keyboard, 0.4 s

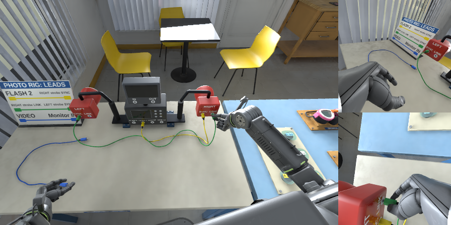R 218 571 449, -66 40 64, 50 87 -3, 2, tips 11 29 104, 13 50 105, 5 37 53, -9 36 47, -18 35 43. L -352 557 150, 37 63 68, 93 -17 -34, 15, tips 12 -20 104, 12 -59 105, 6 -37 63, -8 -34 56, -18 -33 50. Base. Head -15 50. Camera 686, 0 77 64, 100 0 0

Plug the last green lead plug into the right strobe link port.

R> a1 r2 w5 x2
